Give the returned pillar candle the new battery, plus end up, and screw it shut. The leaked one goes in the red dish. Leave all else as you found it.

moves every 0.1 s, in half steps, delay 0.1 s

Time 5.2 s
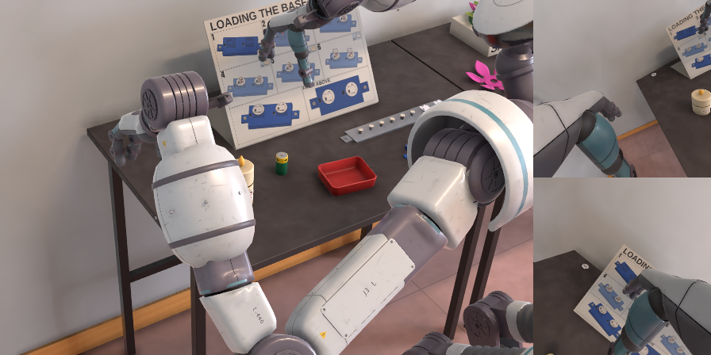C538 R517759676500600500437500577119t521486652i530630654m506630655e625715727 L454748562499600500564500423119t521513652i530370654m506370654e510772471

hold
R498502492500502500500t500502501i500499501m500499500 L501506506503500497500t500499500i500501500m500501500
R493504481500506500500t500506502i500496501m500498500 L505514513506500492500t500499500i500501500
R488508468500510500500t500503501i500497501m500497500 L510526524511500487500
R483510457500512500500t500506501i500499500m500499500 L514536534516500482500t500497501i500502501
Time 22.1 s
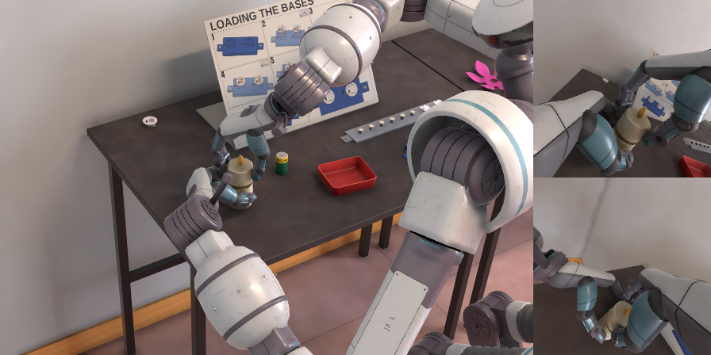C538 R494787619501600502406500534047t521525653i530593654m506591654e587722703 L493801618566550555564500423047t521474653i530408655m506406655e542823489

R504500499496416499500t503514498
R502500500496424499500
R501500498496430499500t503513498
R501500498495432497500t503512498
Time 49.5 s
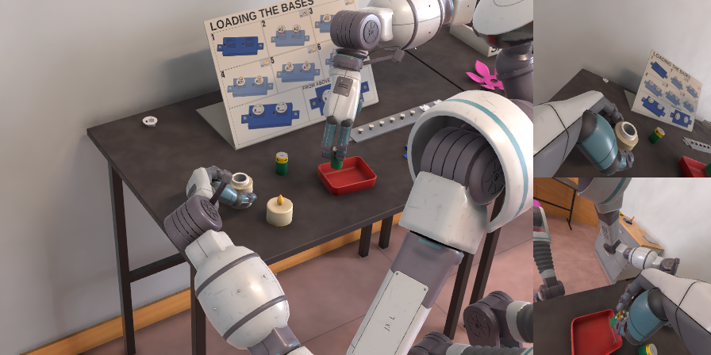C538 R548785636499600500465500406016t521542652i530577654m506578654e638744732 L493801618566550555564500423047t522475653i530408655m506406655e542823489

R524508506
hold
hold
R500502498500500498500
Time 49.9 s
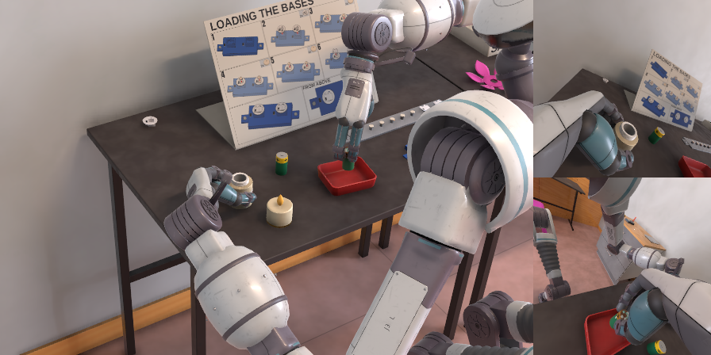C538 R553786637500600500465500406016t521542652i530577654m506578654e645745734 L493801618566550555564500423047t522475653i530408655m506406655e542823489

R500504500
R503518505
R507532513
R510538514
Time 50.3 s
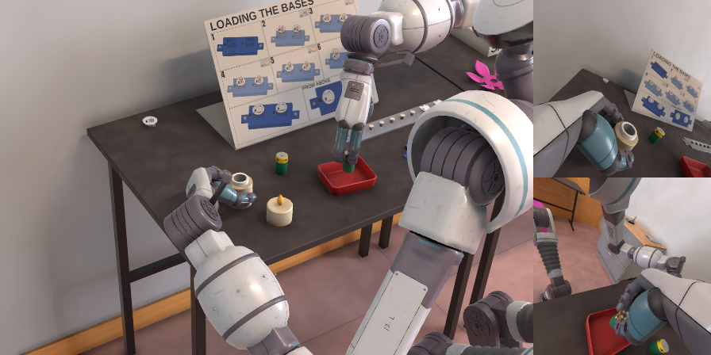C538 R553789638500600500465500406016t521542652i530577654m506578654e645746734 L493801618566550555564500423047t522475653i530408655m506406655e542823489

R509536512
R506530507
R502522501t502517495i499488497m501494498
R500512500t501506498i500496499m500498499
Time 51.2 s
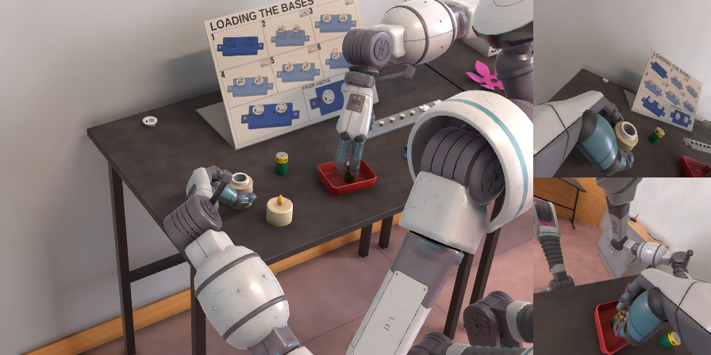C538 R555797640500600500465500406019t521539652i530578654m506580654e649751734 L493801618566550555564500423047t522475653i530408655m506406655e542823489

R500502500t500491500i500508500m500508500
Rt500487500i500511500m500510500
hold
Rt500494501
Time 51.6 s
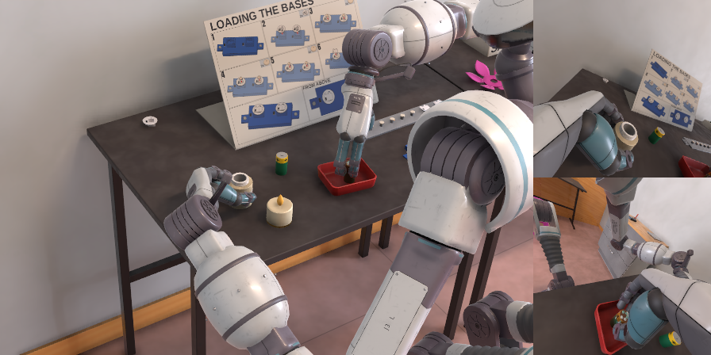C538 R555797640500600500465500406034t521532652i531586654m505587654e649752734 L493801618566550555564500423047t522475653i530408655m506406655e542823489

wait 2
Ri499500500
hold
Rm500500501
hold
R500496500t500498500i500502500m500502500
R500476500t500497500e499480502
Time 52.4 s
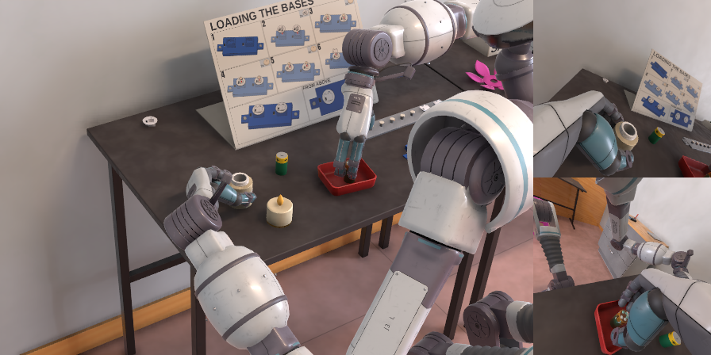C538 R555797640500600500465500406045t521526653i530590654m505591655e649752734 L493801618566550555564500423047t522475653i530408655m506406655e542823489

R496452501t500498500m500501500e493468504
R480436503t500497500i500503500m500503500e480466501
R458436504e460466495
R426456508e438472488
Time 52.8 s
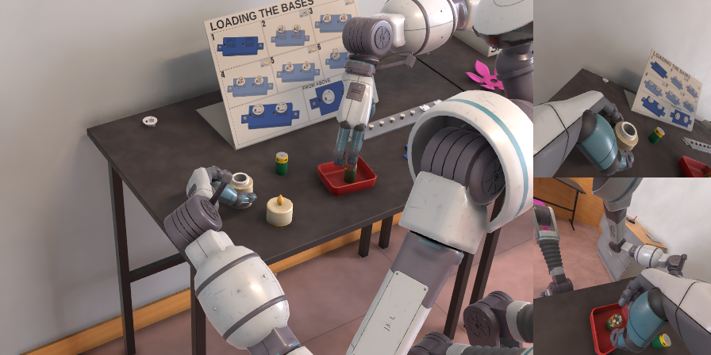C538 R553788641500600500465500406049t521523653i530593654m505593654e647746734 L493801618566550555564500423047t522475653i530408655m506406655e542823489

R404484513e425490481
R394496513e420498476
R392496514e421500472
R396496513e423496469
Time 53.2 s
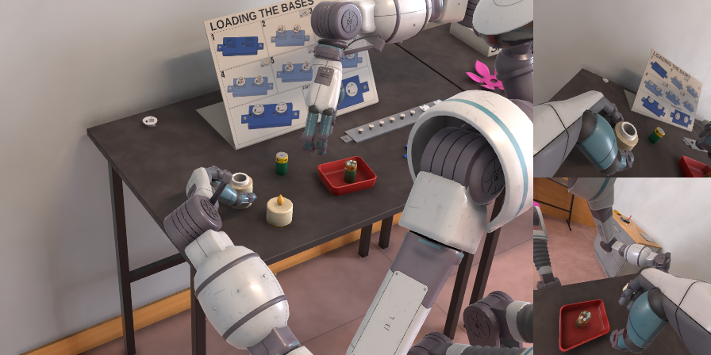C538 R535782643501600500465500406053t521522653i530595654m505595654e632743730 L493801618566550555564500423047t522475653i530408655m506407655e542823489

R404498511e429492470
R426500508
R448500506
R474500504
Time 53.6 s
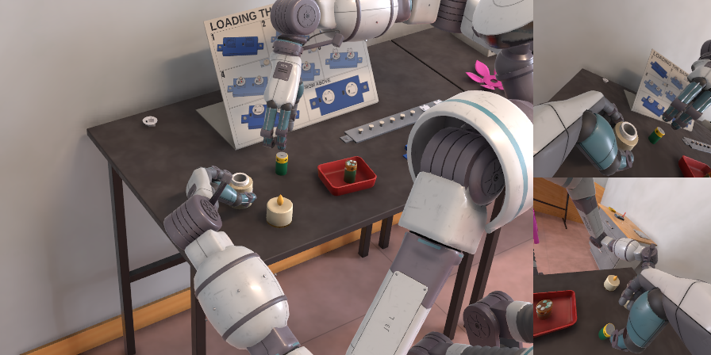C538 R515782645501600500466500406053t521522653i530595654m505595654e617742724 L493801618566550555564500423047t522475653i530408655m506407655e542823489

hold
R500500500
hold
R502502501i500499500m500499500
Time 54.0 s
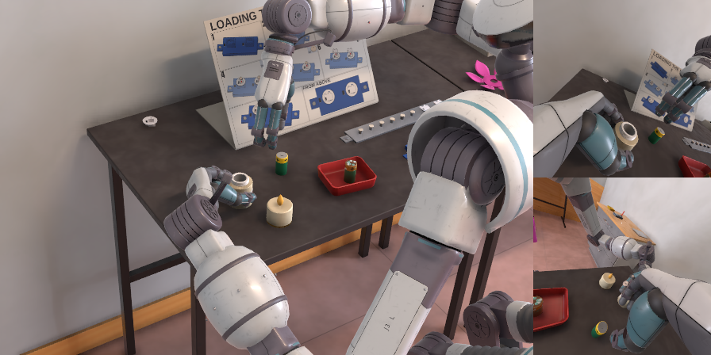C538 R511782645501600500465500406053t521522653i530595654m505595654e614742723 L493801618566550555564500423047t522475653i530408655m506406655e542823489

R511514503
R522528507t500502500
R529540507t501503500
R527544508t501508499i500497500m500498500
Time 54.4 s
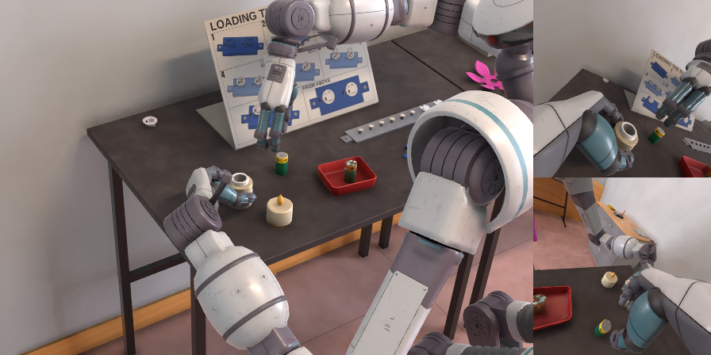C538 R514785646500600500465500406052t521522653i530594654m505594654e617744724 L493801618566550555564500423047t522475653i530408655m506406655e542823489

R515540504t500503500m500497500e518518506
R506534501t500503500i500496500m500495500e509512502
R500528500t500498500i500499500m500499500e504512499
R500526500t500506499i500497500m500499500e504514499
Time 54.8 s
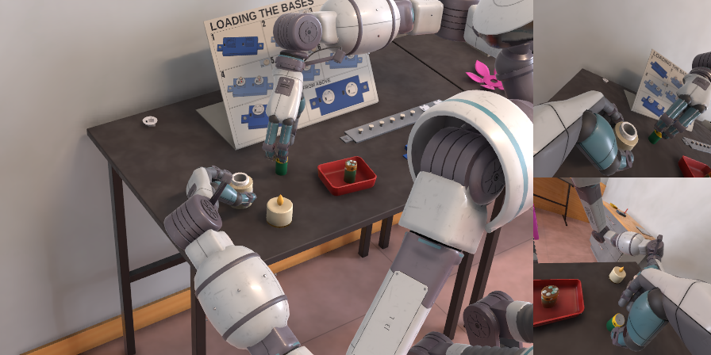C538 R517793647500600500465500406044t521527653i530591654m505591654e621748725 L493801618566550555564500423047t522475653i530408655m506406655e542823489

R500520500t499500500i500499500m500499500e502510500
R500514502t500499500i500500501m501500500
R500506500t501508499i500495499m500496499
R500502500t500500501i500499500m500499500
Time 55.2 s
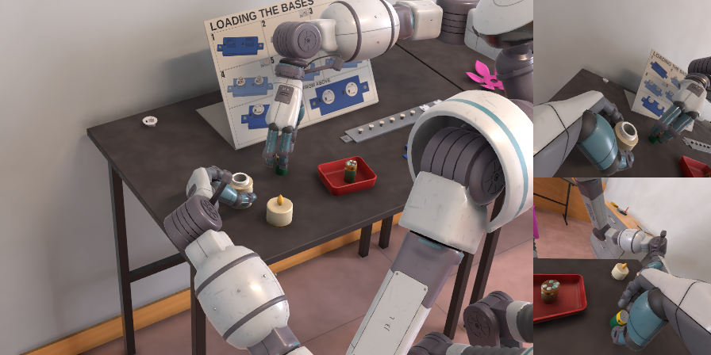C538 R518798647500600500465500406041t521528653i530589654m506590654e621751725 L493801618566550555564500423047t522475653i530408655m506406655e542823489

Rt500502500i500497499
Rt500507499i500494499m500497500
Rt500502500i500498500m500498500
Rt500504501i500496501m500495501
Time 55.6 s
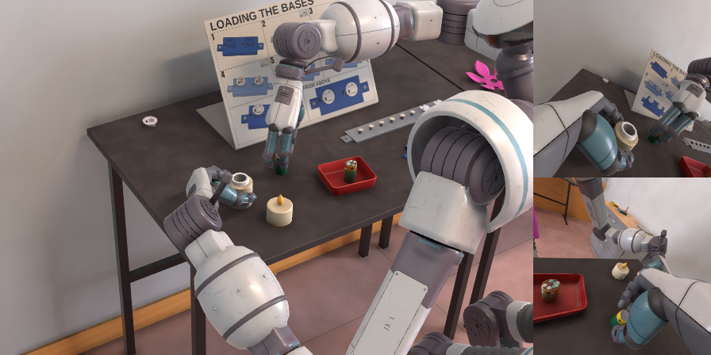C538 R518798647500600500465500406035t522532653i530585654m506588654e622751725 L493801618566550555564500423047t522475653i530408655m506406655e542823489

Rt500501501i500495501m500493501
Rt500503500i500491500m500490500
Rt500505500i500495500m500494500
Ri500496500m500495500
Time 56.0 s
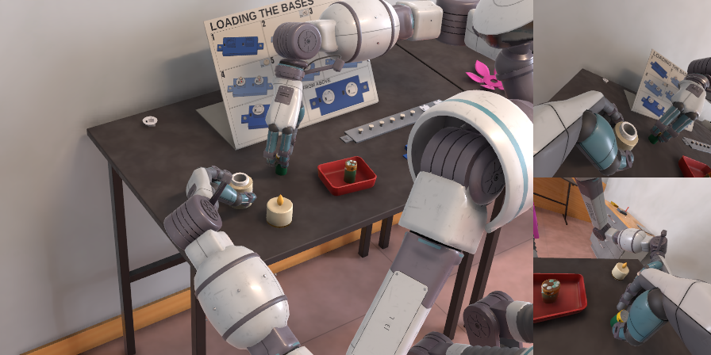C538 R518798647500600500465500406023t522536653i530579655m506580655e622751725 L493801618566550555564500423047t522475653i530408655m506406655e542823489

Rt500503499i500498499m500499499
Rt501512496i500491497m500495498
Rt502521492i500486495m501493496
Rt502520493i500488496
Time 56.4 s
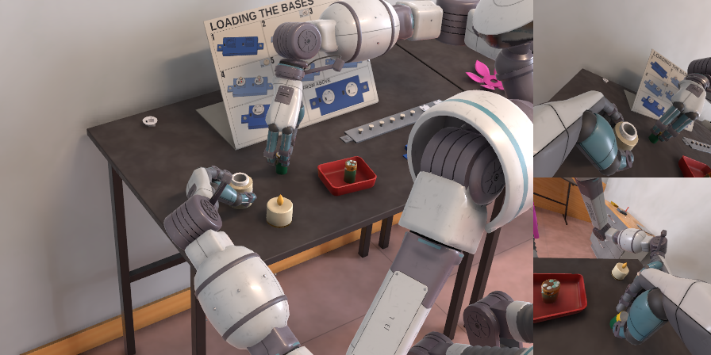C538 R518798647500600500465500406018t522538653i530575654m506577654e622751725 L493801618566550555564500423047t522475653i530408655m506406655e542823489

Rt501514496i500490497m501494498
Rt501514496m500493498
Rt501515496i499489497
Ri499490497
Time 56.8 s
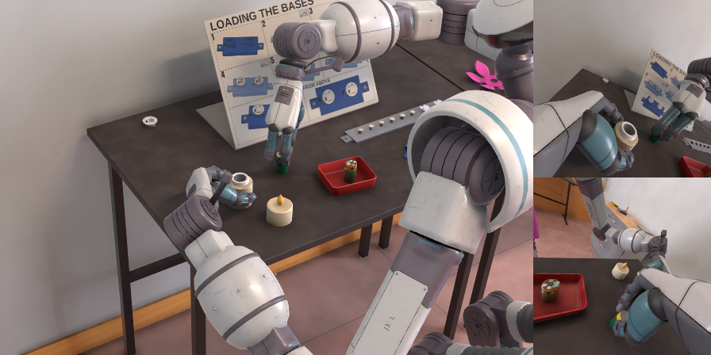C538 R518798647500600500465500406016t522539652i530575654m506577654e622751725 L493801618566550555564500423047t522475653i530408655m506406655e542823489

Rt501515496
Rt501514496i499492497
Rt501513497m501494498
Rt501512497i499493498m501495498
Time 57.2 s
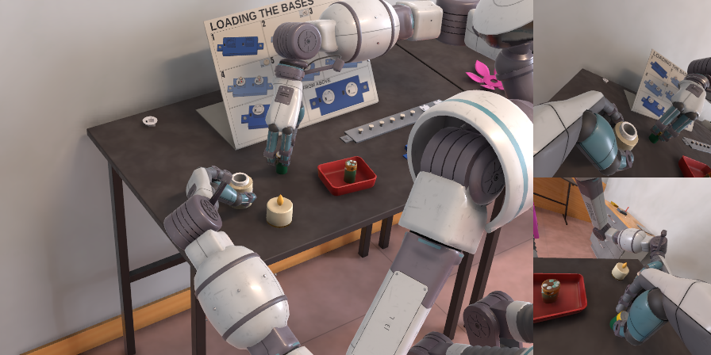C538 R518798647500600500465500406016t522539653i530574654m505576654e622751725 L493801618566550555564500423047t522475653i530408655m506406655e542823489

R500496500i500493498
R500478500t501512497
R500458500t501511497i500494498
R500438500e497468503
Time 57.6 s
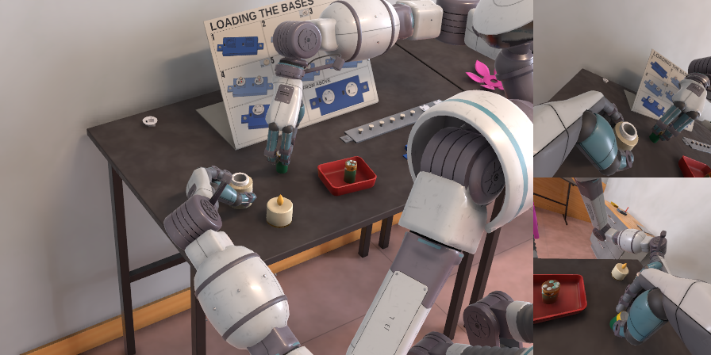C538 R518796647500600500465500406016t522539653i530574654m506576655e621750725 L493801618566550555564500423047t522475653i530408655m506407655e542823489

R500426498t500510497e492458502
R492422492t501512497i499493498m500495498e483452498
R483432481t501513496
R463458459t501516495i499491497m500494497
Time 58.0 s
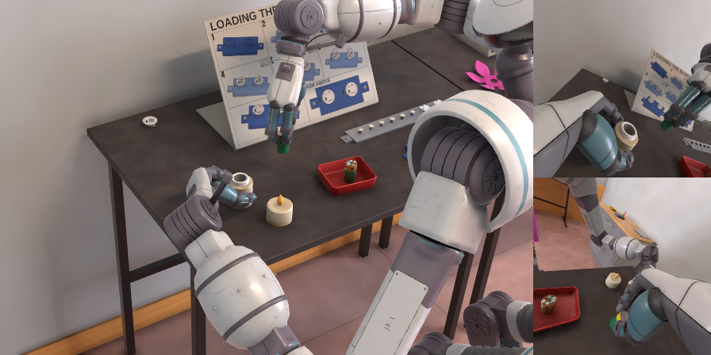C538 R517781647500600500465500406017t522539653i530574654m506576655e620742725 L493801618566550555564500423047t522475653i530408655m506406655e542823489

R446488437e434488465
R437508429t501515496e426494456
R437512429e429498453
R442514432t501516496i500490497m501493498e433502452
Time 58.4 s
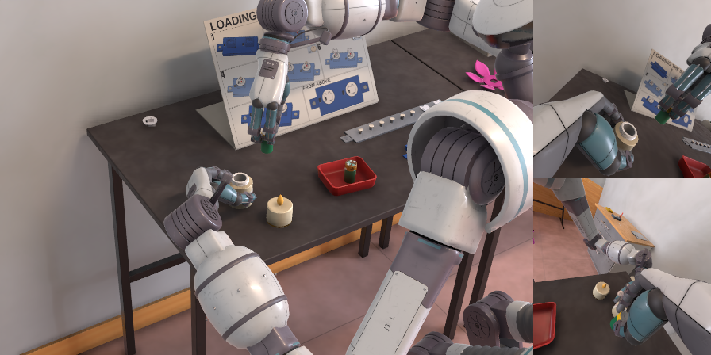C538 R507776635501600500465500406016t522539653i530574654m505576654e606738718 L493801618566550555564500423047t522475653i530408655m506406655e542823489

R448514437e442500456
R459512450 Lt504472493i499516497m500509497
R472508468t501514496i499491497
R486504485t501512496i499492497m500494497
